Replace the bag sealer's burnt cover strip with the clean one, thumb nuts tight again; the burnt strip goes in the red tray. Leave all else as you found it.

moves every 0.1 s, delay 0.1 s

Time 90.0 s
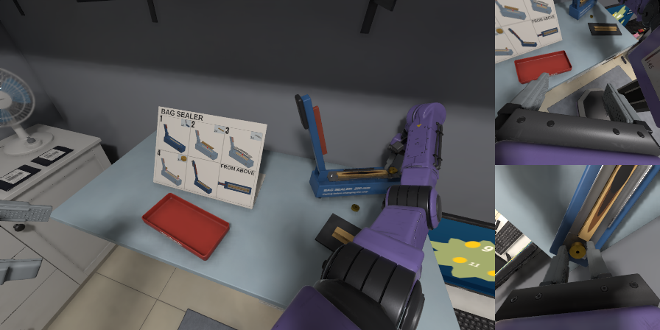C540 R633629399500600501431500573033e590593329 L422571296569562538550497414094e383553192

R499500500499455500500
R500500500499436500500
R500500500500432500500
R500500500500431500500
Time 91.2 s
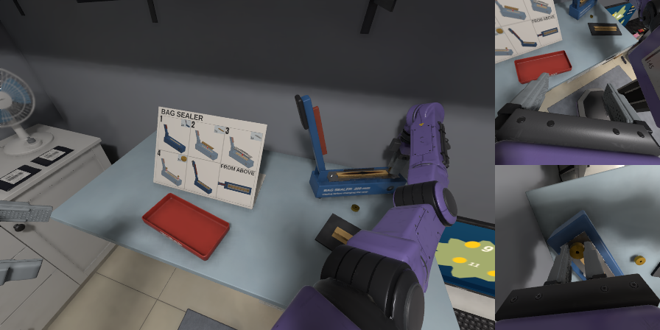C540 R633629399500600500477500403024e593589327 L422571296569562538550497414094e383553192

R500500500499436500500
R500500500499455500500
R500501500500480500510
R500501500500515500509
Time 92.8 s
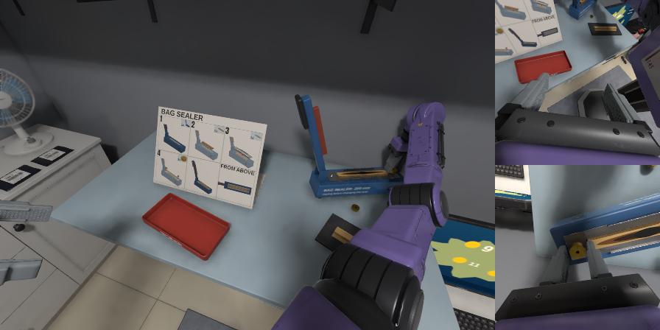C540 R633629399500600500400500510033e592590328 L422571296569562538550497414094e383553192

R500501500500565500500
R500501500500545500500
R500501500500523500500
Re502497498
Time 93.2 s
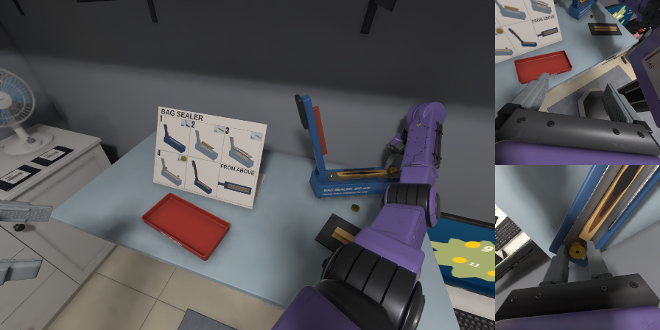C540 R633628400499600500429500571033e590592329 L422571296569562538550497414094e383553192

hold
hold
hold
R499501500500478500483
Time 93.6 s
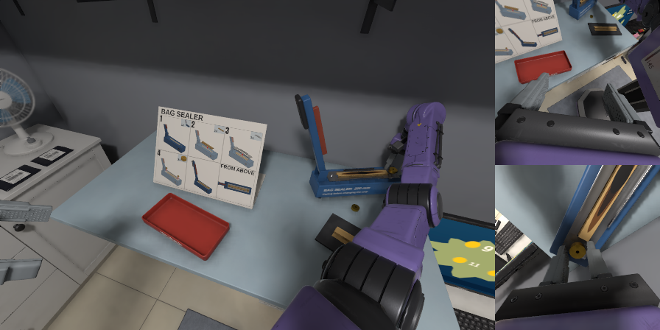C540 R633628400500600500431500572033e590591329 L422571296569562538550497414094e383553192

R499501500500455500500
R500501500500436500500
R500501499500432500500
R500501499500431500500
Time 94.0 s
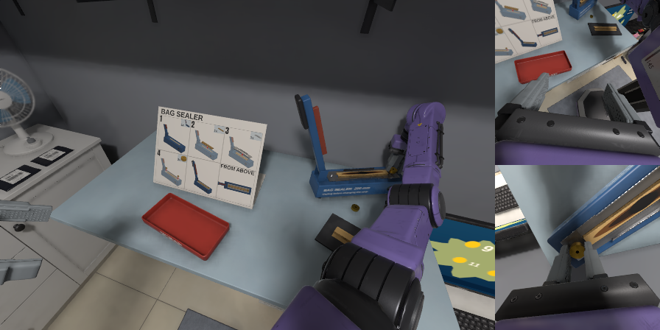C540 R633628400500600500404500529026e591591329 L422571296569562538550497414094e383553192

R500501499500432500500
R500501499500432500500e506492497
R500501500500432500500
R500501500499431500500
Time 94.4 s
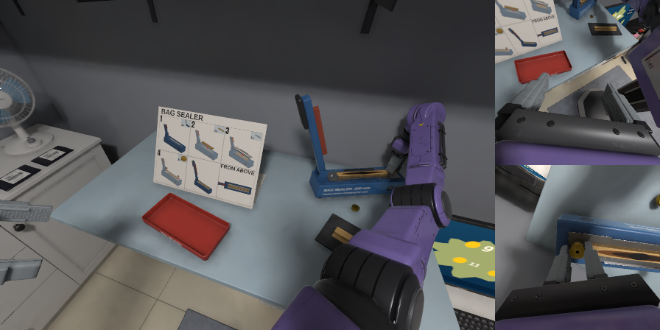C540 R633629400499600501413500451026e593590327 L422571296569562538550497414094e383553192

R500501500499431500500
R500501499499432500500
R500501500500432500500
R500501500499432500500
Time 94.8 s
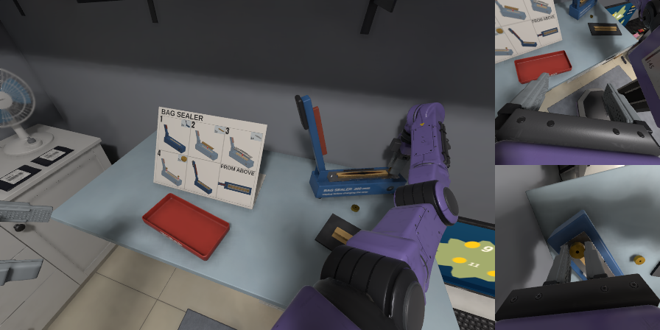C540 R633629399499600500477500403026e594588327 L422571296569562538550497414094e383553192

R500501500499435500500
R500501500499454500500
R500501500500476500500
hold
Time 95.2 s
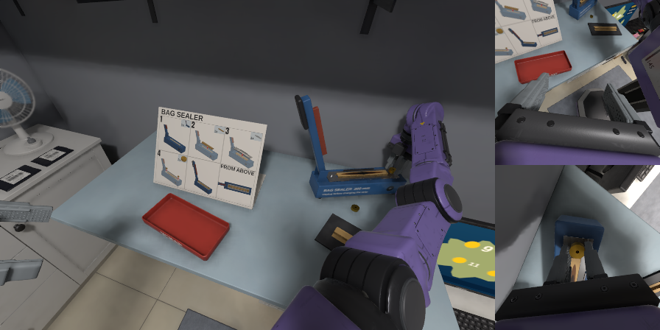C540 R633629399500600499544499410026e594587326 L422571296569562538550497414094e383553192

hold
hold
hold
R500499500
R500497500
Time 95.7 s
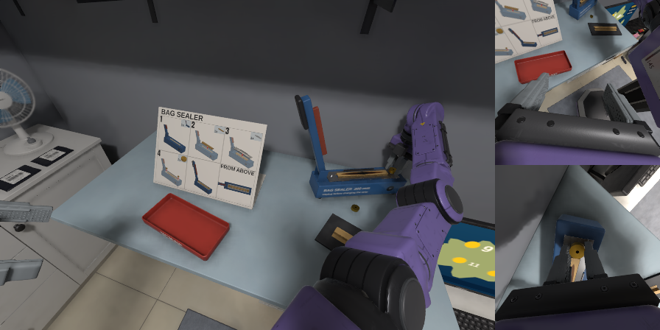C540 R633629399500600500546500411026e594587326 L422571296569562538550497414094e383553192

R500496500
R500495500
R500495500
R500495500
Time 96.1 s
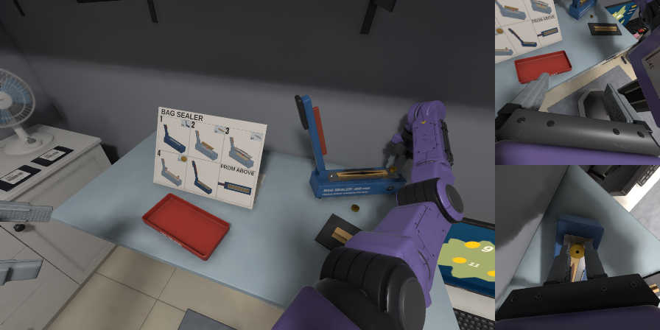C540 R633627399500600500546500411026e594587326 L422571296569562538550497414094e383553192

R500497500
hold
hold
hold
R500492499500499500500
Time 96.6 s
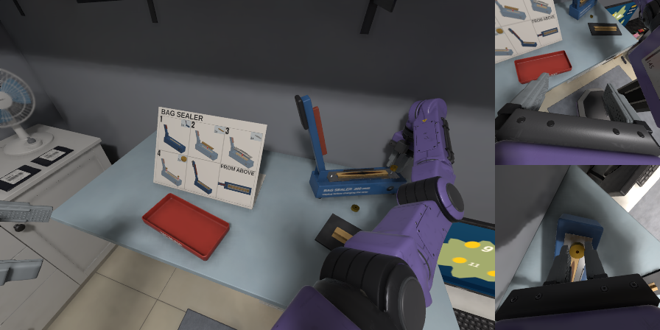C540 R633626399500600500546500411026e594586326 L422571296569562538550497414094e383553192

R500483497500495500500
R500480490500485500500
R500487482500473500500
R500499472500458500500
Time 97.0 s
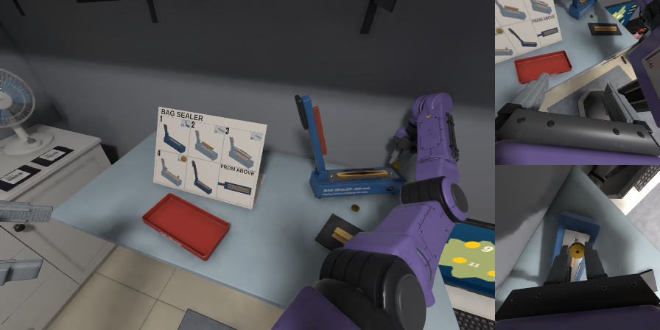C540 R633621398500600500555500416026e595585325 L422571296569562538550497414094e383553192

R501512465500447500500
R501527461499439500500
R501539459499438501500
R501546462499441501500
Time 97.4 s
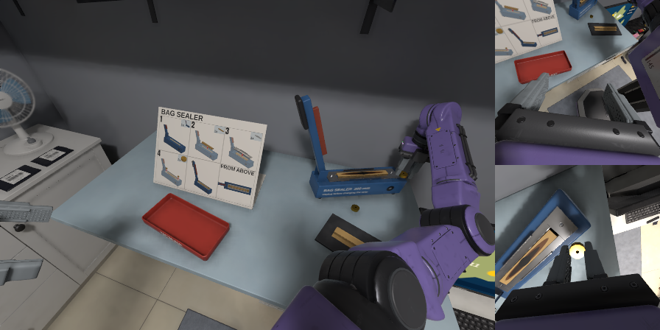C540 R633625386501600500593499464026e602592313 L422571296569562538550497414094e383553192

R501548466500448501500e504530462
R500547476500462501500e497531474
R499543485500477501500
R499535494
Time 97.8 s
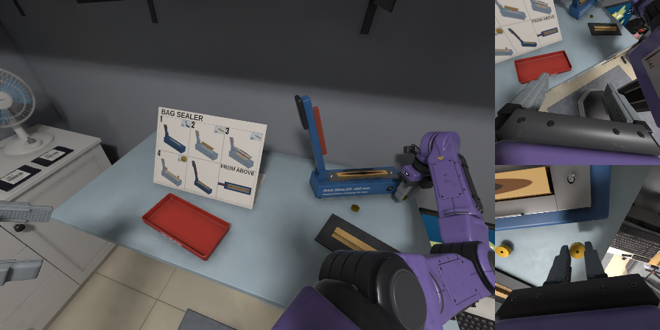C540 R634640376500600501598500520026e604602299 L422571296569562538550497414094e383553193

R499525498500496500500
R500515499
hold
R500502500
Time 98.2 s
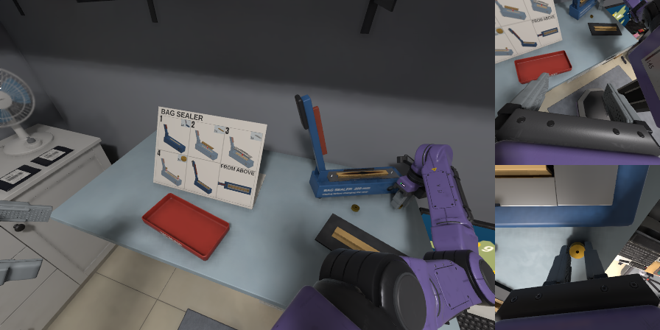C540 R633648374500600500596500526026e602607297 L422571296569562538550497414094e383553192

hold
hold
R500502500500500500510
R500502500500500500507
hold
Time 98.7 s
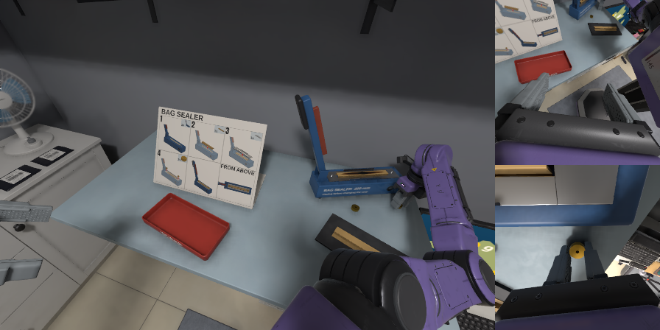C540 R634648375500600500596500526034e602608298 L422571296569562538550497414094e383553193

hold
R500495500
R500486500
R498475501501498500500
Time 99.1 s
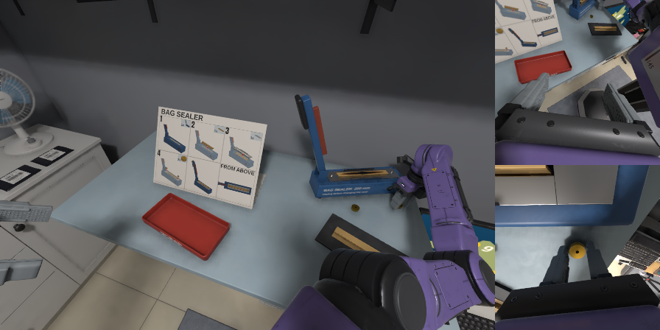C540 R633648374500600500597500526033e602608297 L422571296569562538550497414094e383553192

R494467502502495501500
R485462504505487502500
R473457506510476504500
R463458511514465508506
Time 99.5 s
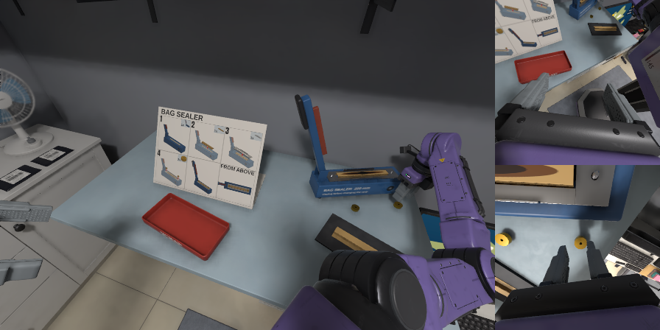C540 R631636375498600504594500535033e604603297 L422571296569562538550497414094e383553192

R456463516516457512500
R455475524516452515511
R457488531515449518500
R462499535513450520511
